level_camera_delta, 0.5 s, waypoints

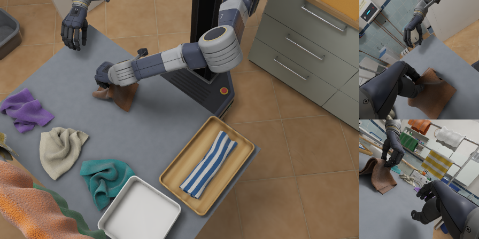R -389 1018 726, -7 82 -57, -20 -58 -79, 41, tips 15 19 124, 21 75 125, 4 75 125, -12 75 122, -27 77 110. L -239 1004 556, -2 100 2, 79 2 -61, 3, tips 16 -39 124, 18 -58 125, 4 -56 125, -13 -51 122, -28 -52 109. Base. Camera 1099, 0 93 37, 100 0 0

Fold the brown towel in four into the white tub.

R500500500500500500501t500500500m500500500r500500500l500500500 L501485500500500500497t504467483i502521491m501509495r500501499l500500500 B500500500
